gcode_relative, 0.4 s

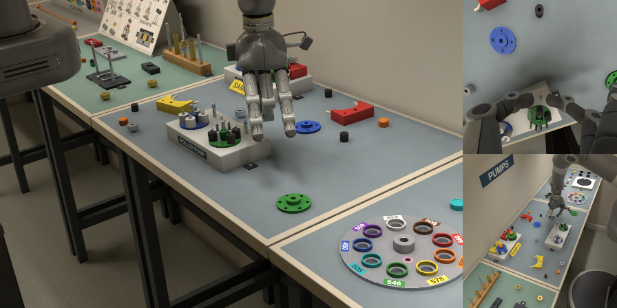R 506 -90 87, -1 0 -100, -46 -89 0, 20, tips 0 -22 158, 30 125 157, 0 21 161, -30 124 157. Base. Camera -175 -1113 602, 45 78 -44, 84 -54 -10

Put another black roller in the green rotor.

G91 G1 X104.7 Y-47.5 Z-1.7 A0.0 B0.0 C0.0 S19.9
